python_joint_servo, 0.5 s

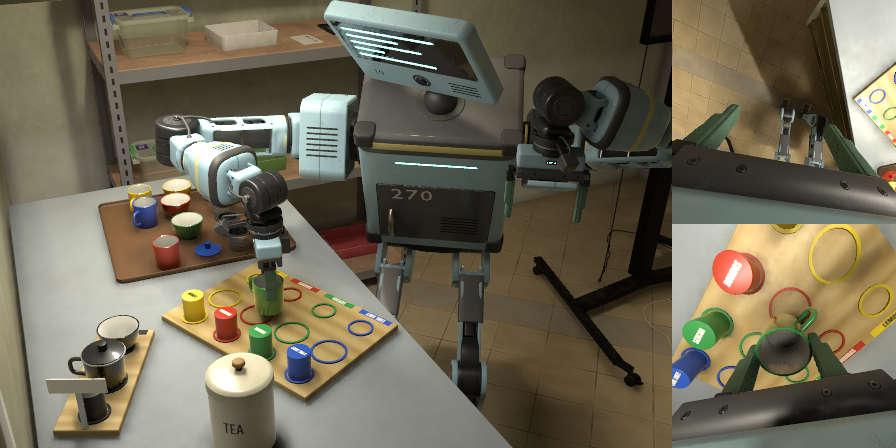R joints -46 111 79 127 93 -87 125, 413 -311 860, -1 0 -100, -93 -37 1, 61. L joints 149 48 -82 119 -60 105 -104, 391 203 1058, 0 0 -100, 0 -100 0, 110. Torso joints 327. Base. Camera 1619 42 1654, -87 -16 -46, -17 98 0
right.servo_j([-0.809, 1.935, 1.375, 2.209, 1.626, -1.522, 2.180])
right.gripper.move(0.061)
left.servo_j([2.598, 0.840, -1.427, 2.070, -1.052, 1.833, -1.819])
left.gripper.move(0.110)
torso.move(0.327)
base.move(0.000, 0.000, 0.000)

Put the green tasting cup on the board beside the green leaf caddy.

right.servo_j([-0.845, 2.155, 1.379, 2.077, 1.626, -1.478, 2.274])
right.gripper.move(0.051)
left.servo_j([2.601, 0.839, -1.425, 2.068, -1.049, 1.835, -1.819])
torso.move(0.326)
